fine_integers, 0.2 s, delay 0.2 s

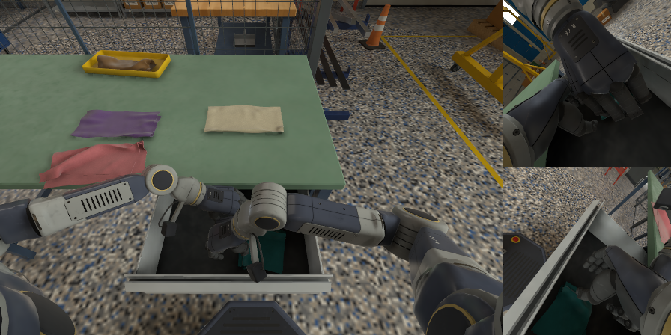R 284 51 790, 0 -15 -99, 0 99 -15, 44, tips 15 17 124, 21 76 125, 4 77 126, -12 77 121, -28 78 109. L 373 52 792, 0 -18 -98, 0 98 -18, 45, tips 15 -16 125, 21 -76 126, 4 -76 125, -13 -77 121, -27 -79 109. Base. Head 0 52. Camera 108 1 1374, 61 0 -79, 0 -100 0
28431,5083,79009,30,-31306,2399,4406,1489,1740,12406,2119,7629,12546,402,7663,12579,-1223,7702,12127,-2808,7839,10917,37267,5188,79154,2,31244,-2911,4490,1489,-1640,12486,2101,-7627,12567,387,-7632,12510,-1268,-7661,12120,-2744,-7888,10925,0,0,0,-11,9093

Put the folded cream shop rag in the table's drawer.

28508,4950,85796,23,-31387,827,4421,1483,1752,12407,2122,7598,12553,401,7643,12575,-1220,7708,12124,-2800,7845,10914,37418,5070,86019,-7,31356,-1340,4465,1504,-1677,12485,2098,-7636,12566,391,-7639,12506,-1273,-7667,12116,-2704,-7902,10912,3,-5,-2,-11,9098
